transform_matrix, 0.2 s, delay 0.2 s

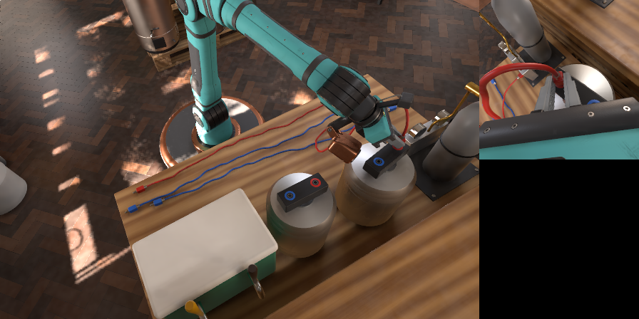R 807 225 284, 40 58 -71, 82 -57 0, 16. Camera 1039 -292 893, -53 22 -82, 50 86 -10
matrix: 0.400 0.824 0.400 0.807 0.588 -0.566 0.578 0.225 0.703 0.004 -0.711 0.284; gripper: 0.016

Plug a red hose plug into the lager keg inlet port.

matrix: 0.413 0.825 0.386 0.808 0.599 -0.565 0.568 0.226 0.686 -0.003 -0.727 0.257; gripper: 0.001
